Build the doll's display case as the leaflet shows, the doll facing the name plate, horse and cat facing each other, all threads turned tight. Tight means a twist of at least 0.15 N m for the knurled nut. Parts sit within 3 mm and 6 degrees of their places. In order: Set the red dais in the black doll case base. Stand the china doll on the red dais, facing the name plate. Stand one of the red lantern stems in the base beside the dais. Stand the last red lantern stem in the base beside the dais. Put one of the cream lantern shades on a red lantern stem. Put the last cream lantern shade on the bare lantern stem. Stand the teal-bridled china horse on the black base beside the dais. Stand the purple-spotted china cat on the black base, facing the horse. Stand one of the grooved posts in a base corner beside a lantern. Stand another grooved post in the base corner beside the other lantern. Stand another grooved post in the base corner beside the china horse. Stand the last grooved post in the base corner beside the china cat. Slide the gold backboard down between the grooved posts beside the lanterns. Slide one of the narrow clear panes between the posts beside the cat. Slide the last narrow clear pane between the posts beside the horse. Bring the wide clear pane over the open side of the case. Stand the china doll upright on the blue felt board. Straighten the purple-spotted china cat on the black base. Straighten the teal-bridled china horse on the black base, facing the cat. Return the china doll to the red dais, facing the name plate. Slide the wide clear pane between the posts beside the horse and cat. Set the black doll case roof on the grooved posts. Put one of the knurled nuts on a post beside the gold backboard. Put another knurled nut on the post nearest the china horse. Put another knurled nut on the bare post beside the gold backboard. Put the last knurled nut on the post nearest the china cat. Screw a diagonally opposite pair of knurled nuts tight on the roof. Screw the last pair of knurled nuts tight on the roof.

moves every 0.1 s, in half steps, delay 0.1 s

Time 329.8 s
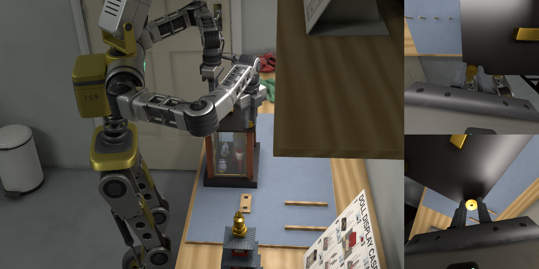C533 R524732623500600500585500553023e487685562 L496732677500600500457500410023e484678748

R500500498500558500500e498492498 L498498500500560500500
R500500498500520500500
L498498500
L498498500500500500500
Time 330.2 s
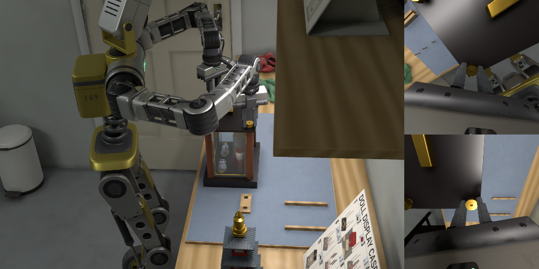C533 R524732623500600500600500509023e487684562 L496732677500600500421500439023e484680748

hold
R500500498500500500511 L498498500500498500511
R500500498500498500500
R500500498500490500500 L498498500500490500500
